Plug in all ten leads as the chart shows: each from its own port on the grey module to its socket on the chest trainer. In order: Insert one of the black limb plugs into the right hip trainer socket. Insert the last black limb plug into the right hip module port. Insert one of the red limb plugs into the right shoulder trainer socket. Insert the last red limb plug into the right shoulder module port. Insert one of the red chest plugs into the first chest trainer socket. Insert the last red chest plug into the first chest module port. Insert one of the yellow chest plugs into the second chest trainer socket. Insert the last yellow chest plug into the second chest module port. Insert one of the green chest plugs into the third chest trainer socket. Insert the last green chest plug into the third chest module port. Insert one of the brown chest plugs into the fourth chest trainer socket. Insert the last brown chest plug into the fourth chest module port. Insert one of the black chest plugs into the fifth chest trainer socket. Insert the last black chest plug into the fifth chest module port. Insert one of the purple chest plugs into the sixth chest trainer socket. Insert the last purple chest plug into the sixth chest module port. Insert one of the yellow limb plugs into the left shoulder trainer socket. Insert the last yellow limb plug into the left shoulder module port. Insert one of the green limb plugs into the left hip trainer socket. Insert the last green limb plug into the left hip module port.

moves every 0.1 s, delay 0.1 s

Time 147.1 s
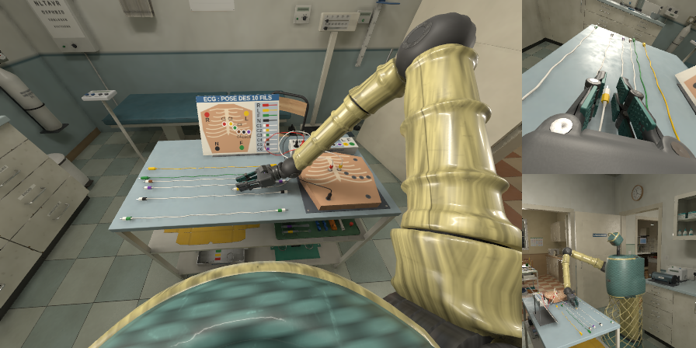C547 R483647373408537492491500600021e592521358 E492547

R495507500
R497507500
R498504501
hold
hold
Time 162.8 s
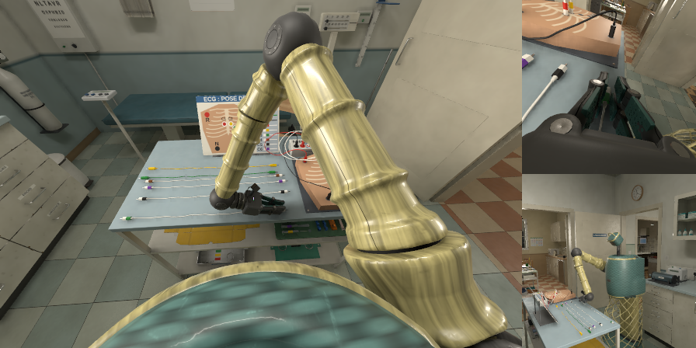C547 R523650345593537507508500400014e520520356 E492547

R504484500
R506470500e516474492
R508460500500500501500e523466488
R511451501499501504500e536454482
R516446501499501507500e551448477
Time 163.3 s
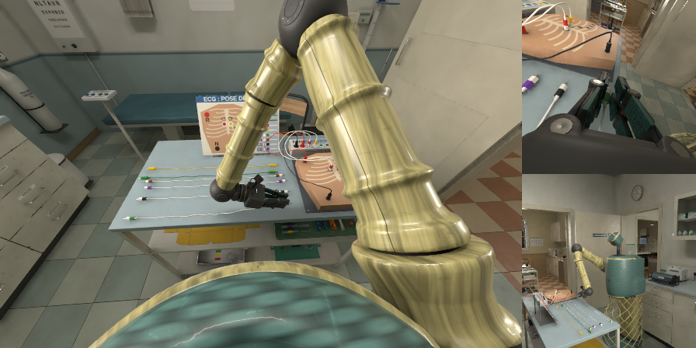C547 R526636345592540507508500400014e527509352 E492547

R524450501499500512500e568449474
R530457502499500515500e581455472
R535466502499500516500e576457463
R538476503499500517500e561455451
R540481502499500518500e551455442
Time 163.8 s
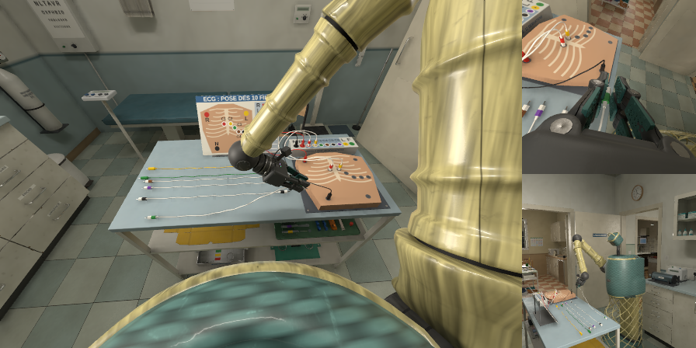C547 R541613346578562506508500400014e563482336 E492547

R545486502498500519500e551459437
R552492503498500521500e553466434
R557496504498500523500e555474432
R559498503499500524500e554482434
R548499501499500519500e543491448
